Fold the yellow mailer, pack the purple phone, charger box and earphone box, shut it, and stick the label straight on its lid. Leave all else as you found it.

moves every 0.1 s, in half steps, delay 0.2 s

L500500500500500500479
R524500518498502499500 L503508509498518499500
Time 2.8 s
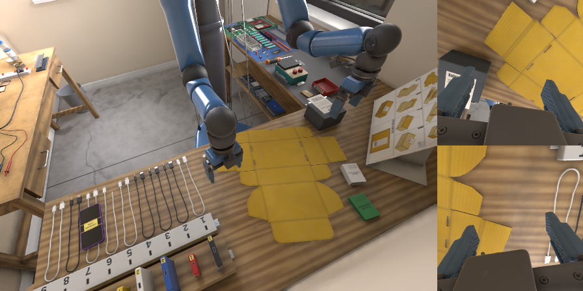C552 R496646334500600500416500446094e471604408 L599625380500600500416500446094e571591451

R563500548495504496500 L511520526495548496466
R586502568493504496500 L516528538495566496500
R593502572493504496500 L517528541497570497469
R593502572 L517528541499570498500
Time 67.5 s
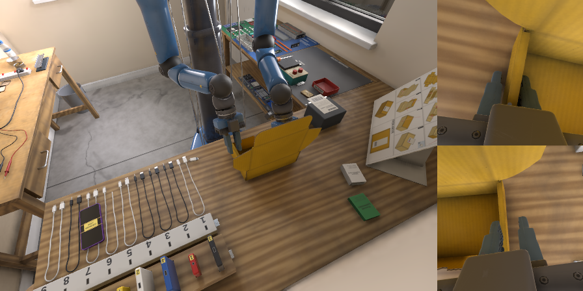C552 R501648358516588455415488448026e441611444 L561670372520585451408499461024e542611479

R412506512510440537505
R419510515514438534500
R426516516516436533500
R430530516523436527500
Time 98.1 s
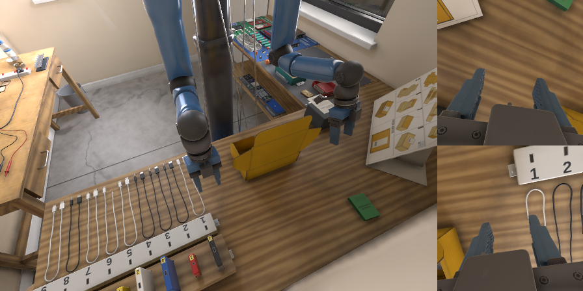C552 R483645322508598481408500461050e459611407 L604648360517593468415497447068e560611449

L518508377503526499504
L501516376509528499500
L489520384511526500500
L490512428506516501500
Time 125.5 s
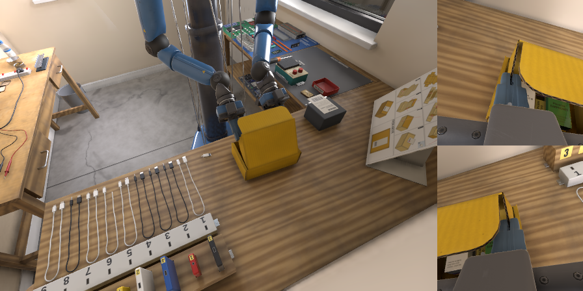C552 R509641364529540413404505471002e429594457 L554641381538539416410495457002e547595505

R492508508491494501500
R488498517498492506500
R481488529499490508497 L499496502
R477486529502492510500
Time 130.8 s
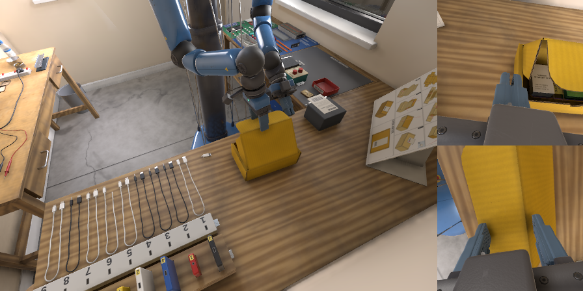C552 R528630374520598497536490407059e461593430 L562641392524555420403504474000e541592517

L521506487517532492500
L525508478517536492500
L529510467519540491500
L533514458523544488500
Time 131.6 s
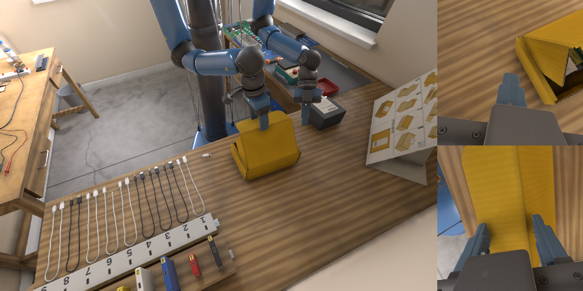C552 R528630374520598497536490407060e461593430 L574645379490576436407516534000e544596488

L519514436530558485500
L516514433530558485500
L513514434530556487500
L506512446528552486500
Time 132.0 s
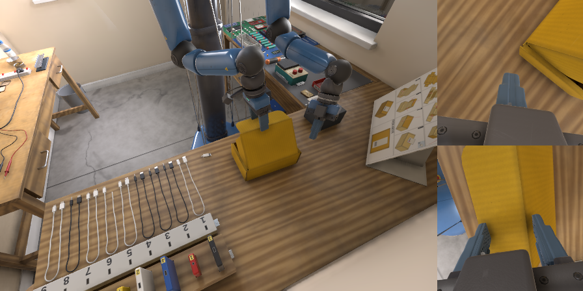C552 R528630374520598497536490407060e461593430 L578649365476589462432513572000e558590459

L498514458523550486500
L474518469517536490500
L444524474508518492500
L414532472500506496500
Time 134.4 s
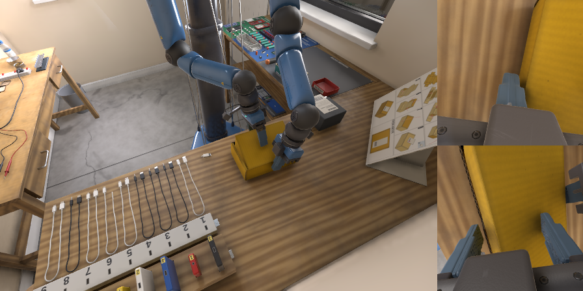C552 R528651374525595480532473409081e454595439 L542662346477596486465505594000e549570426

R494502515
R496504515506500501500
R496506514508500501500
R495514511513500506500
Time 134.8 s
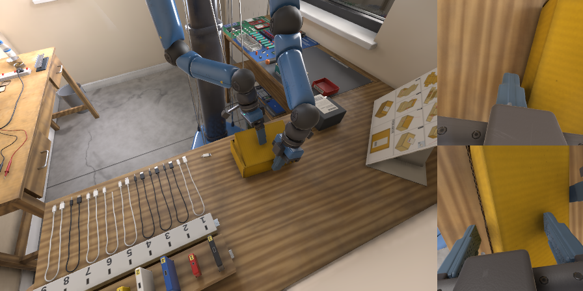C552 R527651377525595482532475409089e452595440 L542662346477596486465505594000e549570426

R496524509517500507500
R497526507517500505500
R498520504514500504500
R499512502
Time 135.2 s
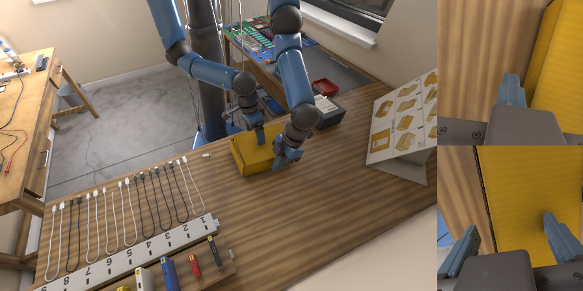C552 R527655379521597491533484407088e455595437 L542662346477596486465505594000e549570426

hold
hold
L501496498
R497494501 L505476493
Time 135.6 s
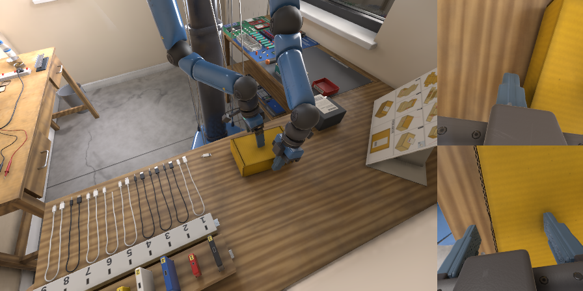C552 R527656379521598494533487407088e456595436 L542662346477596486465505594000e549570426

R496486500 L509452489
R496476498 L514438493
R494472499500500500497 L520434498499494502510
R492474499 L544444514494474508507
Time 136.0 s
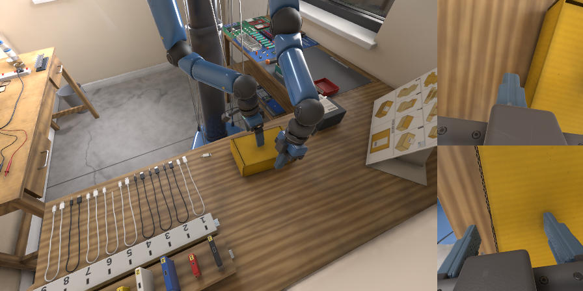C552 R526654379521598494533488406088e455595437 L544653344477596486465506594000e550573429

R492476499 L569456532488456517500
R491478496501500503500 L590464549487444520500
R487480494502500505479 L607464559488438523510
R483482488502502505500 L608468568493436527500
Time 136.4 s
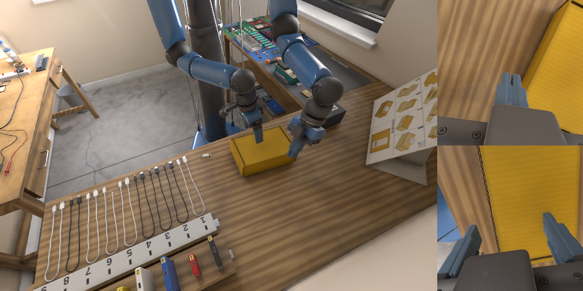C552 R524648378520598495533488406085e455595437 L558642350474592472439507579004e554584444

R478484484502502505484 L599472573499436532500
R473484477502502505500 L591482578506434537500
R470484474501502507490 L584494584509434539507
R467484471501502507500 L575500589512436542500
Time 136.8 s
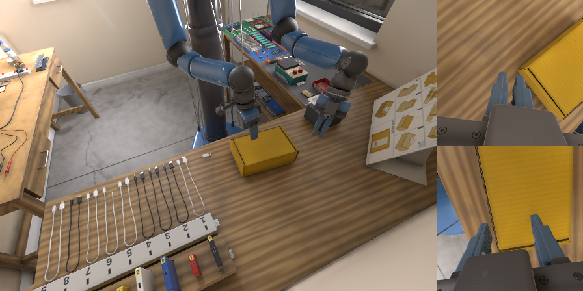C552 R519645375516599496533491406056e455595435 L580636366471585457409489540012e559590461

R466484468501500507490 L568502595512436544500
R462486466501502507500 L561504602512436544500
R460486466502502505490 L551508609511438546506
R460486466502502505500 L543510612510438548500
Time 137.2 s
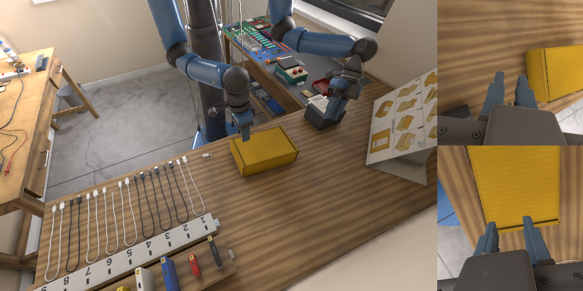C552 R512641368511599497532494405035e456594432 L596636387467579448410457491019e558594474

R460488466501502507490 L536512613510438548500
R463490465501500507500 L529516615508438547500
R467490466501500507492 L523520614508438547504
R468490469501502507500 L518524616505438550500
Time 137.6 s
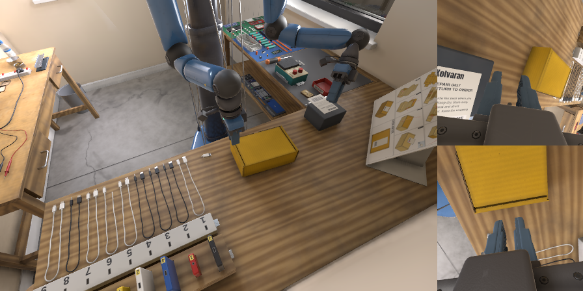C552 R503639360507600499531497405015e457593427 L604639413467570437446431452025e552596485

R471492472502502505495 L511528620500440550500
R475494476500502504500 L506530612498440549500
R478496480499502506500 L502528592498440549500
R486498487 L500518556500458535500
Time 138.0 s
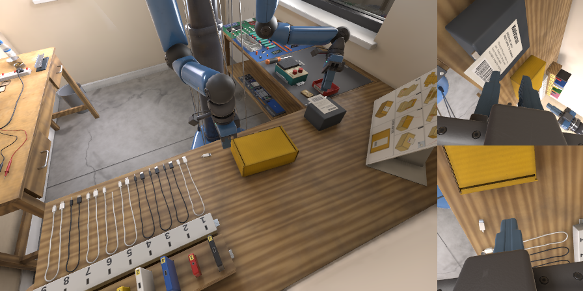C552 R497637353502600500530499405000e457592423 L607644439475559423502421438029e543596489

R495500496501500503500 L499508522501484513500
R499500497
hold
hold
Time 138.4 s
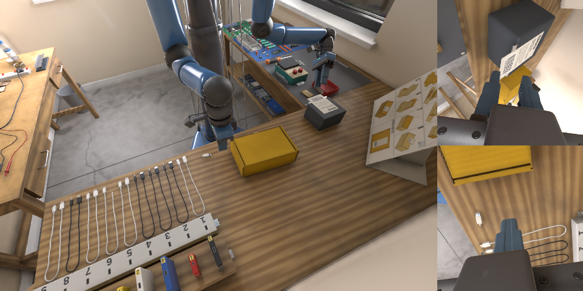C552 R495637352500600500530500404000e458591421 L607646446481555419526423442029e540596489

hold
R501500503
hold
hold
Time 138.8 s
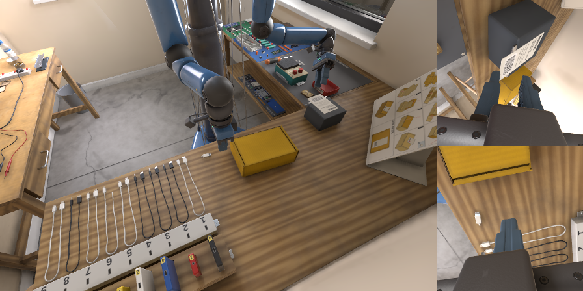C552 R495637352500600500530500404000e458591421 L607646446481556419525423441029e540596489

R500498500 L488520486500502500496
L477540473
L478536469500502500500
L489522469500502500500
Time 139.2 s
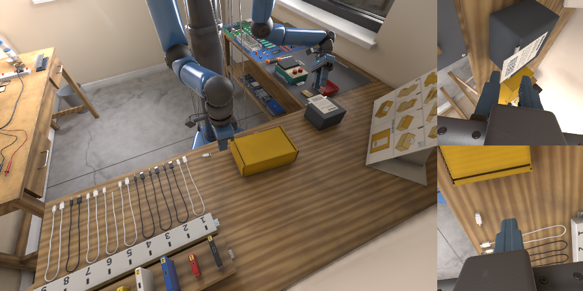C552 R495637352500600500530500404000e458591421 L605651443480556419525423441024e540596489

L498508473500502500500
L504498480500502500483
L507492488500500500500
L506488492500500500489
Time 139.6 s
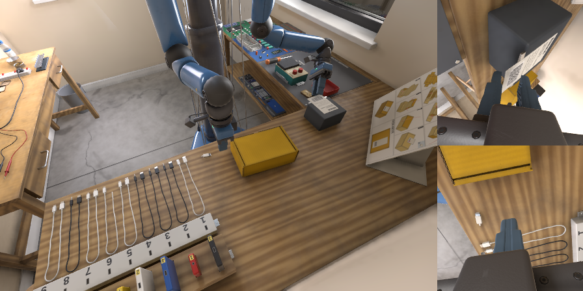C552 R495637352500600500530500404000e458591421 L604653437479556420524423441011e540596489

L506488492
L502496494
L502500496
hold
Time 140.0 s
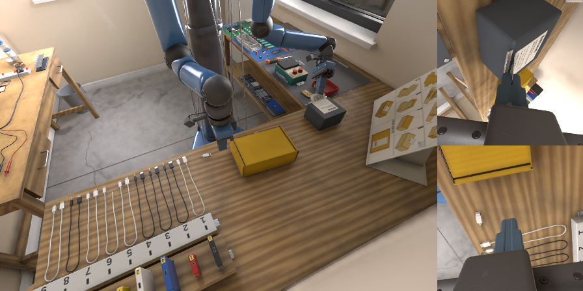C552 R494637352500600500530500404000e458591421 L604651436479555419524423441000e540596489

hold
R500500500
hold
hold
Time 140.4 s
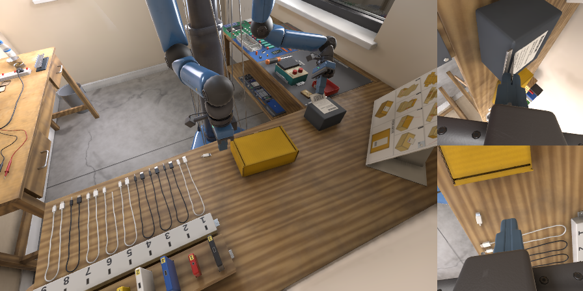C552 R495637352500600500530500404000e458591421 L604650436479555419524423441000e540596489

L503494497
L502486494
L503478493
L502472494
L503458493
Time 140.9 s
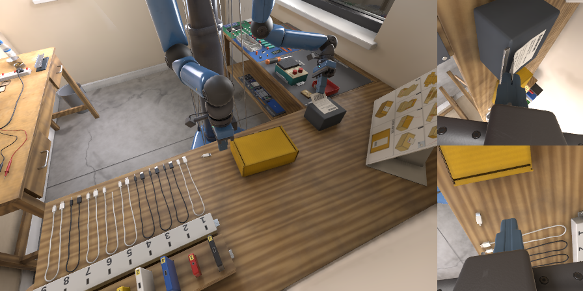C552 R495637352500600500530500404000e458591421 L605648435478556420524423440000e540596489

L502450486
L494456473
L481466459500502500500
L459472439
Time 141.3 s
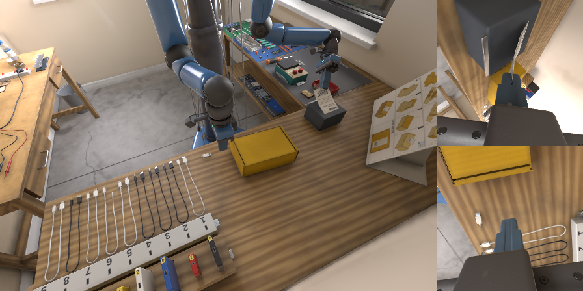C552 R495637352500600500530500404000e458591421 L605639432479556420524423440000e539596490

L440474422500502500500
L423476410497504501500
L413480408
L408486410500502500500
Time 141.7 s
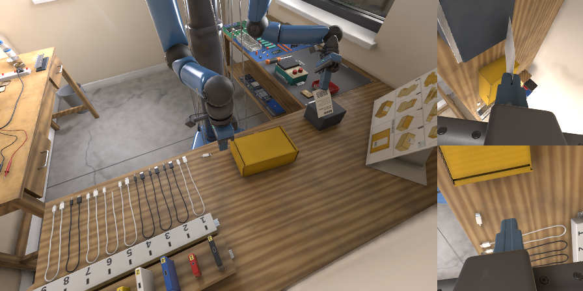C552 R495637352500600500530500404000e458591421 L595633417477556421523424439000e533595494

L407490417500502500500
L408496426497504501500
L407500432
L402506434500502500500
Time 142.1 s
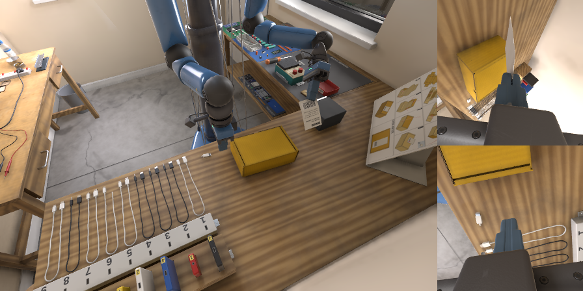C552 R495637352500600500530500404000e458591421 L574630398475556421522424439000e532595501

L397508436500504500500
L396510438
L400510444500504500500
L417510456
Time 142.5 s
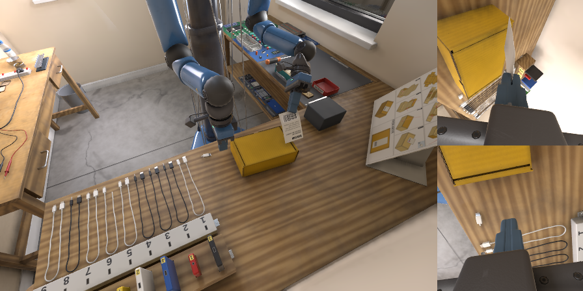C552 R495637352500600500530500404000e458591421 L552632383474556421520424439000e539595503

L438510467
L467506481498502499500
L489502495
hold
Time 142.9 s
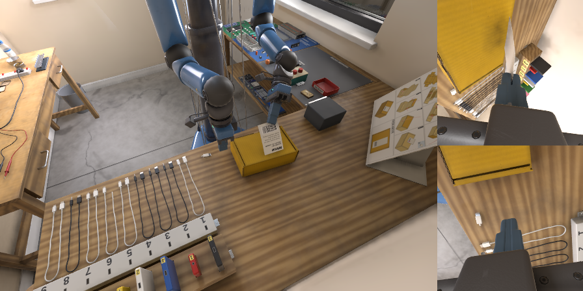C552 R495637352500600500530500404000e458591421 L536634374472556422519423439000e542596499

hold
hold
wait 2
L500502500
hold
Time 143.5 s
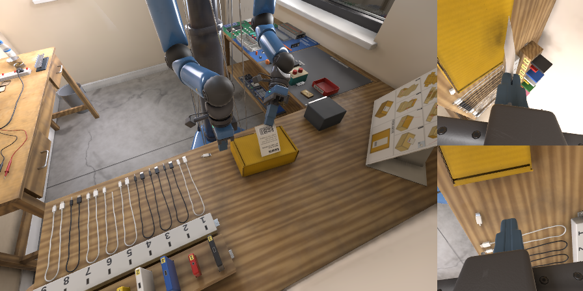C552 R495637352500600500530500404000e458591421 L536634374472556422519423439000e542596499

hold
hold
L497510501
L493520501
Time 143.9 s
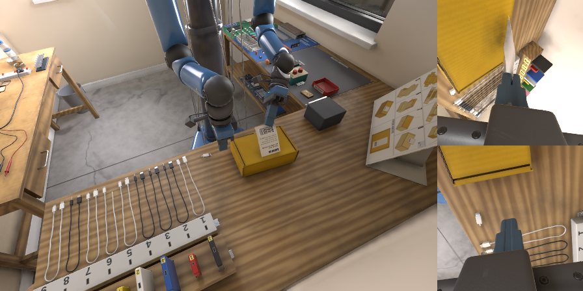C552 R495637352500600500530500404000e458591421 L536634374472556422519423439000e542596499

L492522503
L494522508
L496524514
R502500501 L496522515
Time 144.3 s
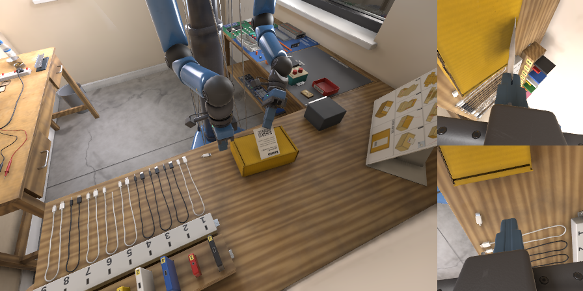C552 R495637352500600500530500404000e458591421 L534639375472556422519423439000e542596500

R509502499 L496522514
R523508497 L497522512
R554520495 L496522509
R582528496 L496524509
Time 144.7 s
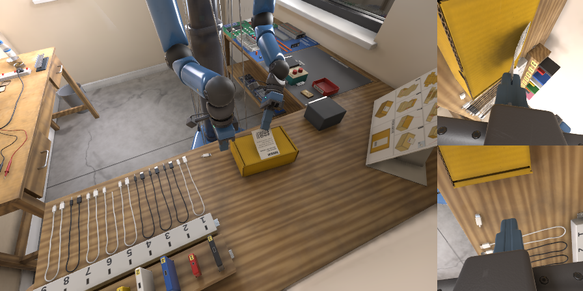C552 R497638352500600500530500405000e459591420 L533644378472556422519423439000e542595502

R596534500 L499524508
R597534507 L499522508
R592532518 L499514506
R585530526
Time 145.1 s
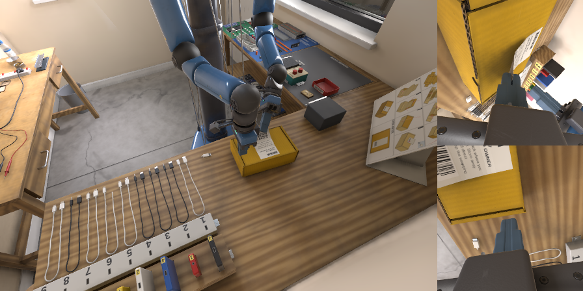C552 R517645352499600500530500405000e469587415 L533649379472555422519423439000e542595502

R573528527
R560526523
R537524516
R518520510
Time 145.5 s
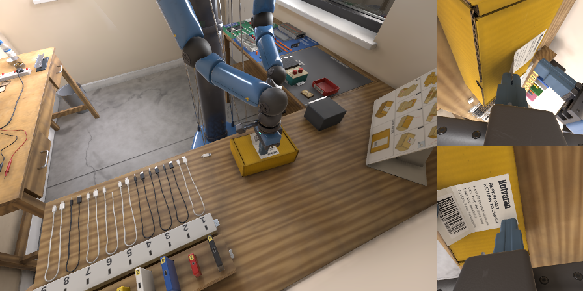C552 R533652357499600500530500404000e478583413 L533650380472555422519423439000e542595502

R507516503
R504512502
hold
R499504502 L500500500
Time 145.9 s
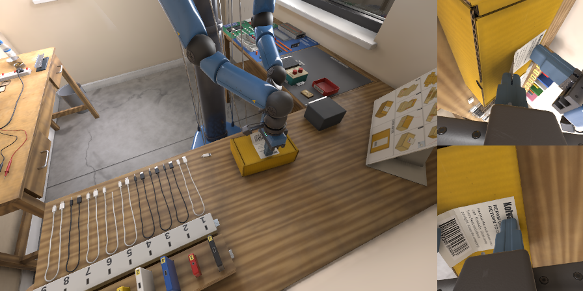C552 R536655358500600500530500404000e480582413 L533650380472555422519423439000e542595502

hold
hold
L499498502500500500518
L498498506
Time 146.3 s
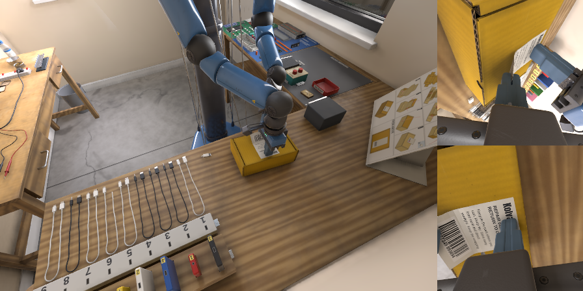C552 R536655358500600500530500404000e480582413 L533650380472556422519423439000e542595502

L495498517
L493498532
L492500549
L491498557503500499500
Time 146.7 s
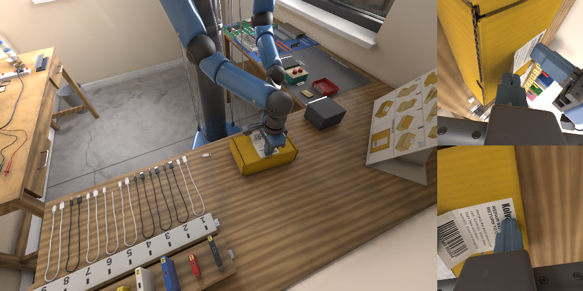C552 R536655359500600501530501405000e479582413 L532650382473555421519423439009e542595505

L492504540504492495491
L489510521504486491489
L487514510503486488500
L484518506504486486500
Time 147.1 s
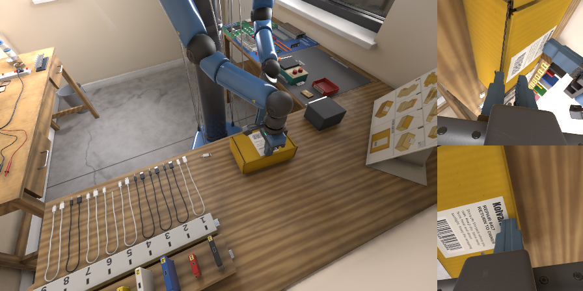C552 R536655358500600500530500405000e480582413 L530651392479558421519424438018e544593514

L482524506506484487484
L483530499503484488500
L486548487501488492500
L487564475502494496500
